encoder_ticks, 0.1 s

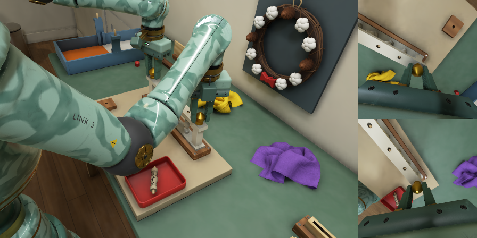R joints 33 0 -14 83 124 152 76, 483 -167 149, -1 0 -100, 83 -56 0, 25. L joints 66 11 -75 58 95 -102 -97, 536 89 141, 0 0 -100, -11 99 0, 25. Torso joints 498. Base. Camera 73 -492 561, 55 54 -63, 73 -68 5
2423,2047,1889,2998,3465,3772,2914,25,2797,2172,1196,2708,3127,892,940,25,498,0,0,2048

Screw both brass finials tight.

2420,2039,1899,3001,3451,3770,2941,14,2796,2173,1196,2709,3126,892,939,15,498,0,0,2048
